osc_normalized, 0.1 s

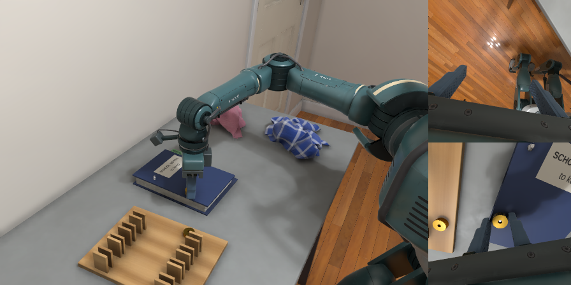R 491 -255 49, 0 0 -100, 1 -100 0, 32. L 273 390 295, 0 0 -100, 0 -100 0, 110. Base. Camera 531 490 645, -10 -85 -52, -99 8 7

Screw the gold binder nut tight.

[-0.002, -0.003, 0.000, 0.000, 0.001, 0.355, 0.42, 0.000, 0.000, 0.000, 0.000, 0.000, 0.000, -1.00, 0.000, 0.000, 0.000]
